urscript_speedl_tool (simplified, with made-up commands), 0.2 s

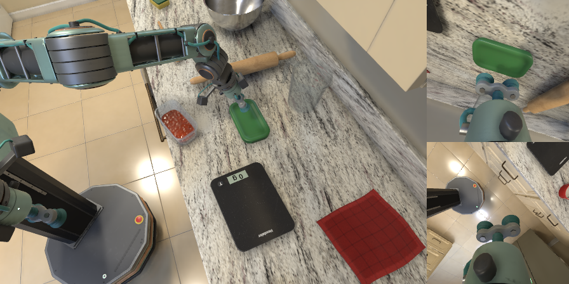R -324 435 121, 10 99 8, 97 -8 -22, 40. L 40 646 518, 43 90 1, -30 12 95, 40. Camera 748, -7 86 51, 100 8 0

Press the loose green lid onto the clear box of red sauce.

right: speedl(in_tool([0.000, 0.000, 0.000, 0.00, 0.00, 0.00]), a=5)
right: rq_move(0)
left: speedl(in_tool([0.007, 0.002, 0.113, 0.00, 0.44, -0.01]), a=5)
left: rq_move(0)
